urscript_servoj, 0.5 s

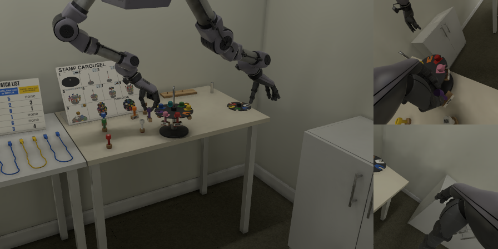R joints 33 -16 36 152 35 -158, 604 17 991, 0 0 -100, 100 0 0, 96, tips 15 -12 123, 26 105 124, 5 106 125, -16 106 122, -40 102 103. L joints -45 13 108 38 -31 -44, 159 279 942, 0 0 -100, -88 47 0, 18, tips 15 -29 125, 22 -61 125, 5 -63 126, -12 -42 58, -28 -39 52. Torso joints 769. Base. Camera -531 -1271 1608, 46 79 -41, 87 -50 1
servoj([0.5785, -0.2760, 0.6275, 2.6511, 0.6154, -2.7494]) # right
rq_move(0) # right
set_thumb([0.015, -0.012, 0.123]) # right
set_index([0.026, 0.105, 0.124]) # right
set_middle([0.005, 0.106, 0.125]) # right
set_ring([-0.016, 0.106, 0.122]) # right
set_little([-0.040, 0.102, 0.103]) # right
servoj([-0.7877, 0.2281, 1.8833, 0.6719, -0.5385, -0.7594]) # left
rq_move(208) # left
set_thumb([0.015, -0.029, 0.125]) # left
set_index([0.022, -0.061, 0.125]) # left
set_middle([0.005, -0.063, 0.126]) # left
set_ring([-0.012, -0.042, 0.058]) # left
set_little([-0.028, -0.039, 0.052]) # left
set_torso([0.769])
set_base([0.000, 0.000, 0.0000])

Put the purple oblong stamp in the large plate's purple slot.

servoj([-0.7261, 0.1963, 1.8658, 0.6271, -0.5803, -0.7663]) # left
rq_move(249) # left
set_thumb([0.015, -0.035, 0.123]) # left
set_index([0.022, -0.059, 0.125]) # left
set_middle([0.005, -0.059, 0.124]) # left
set_ring([-0.012, -0.042, 0.059]) # left
set_little([-0.027, -0.039, 0.053]) # left
set_base([0.000, 0.000, 0.0001])
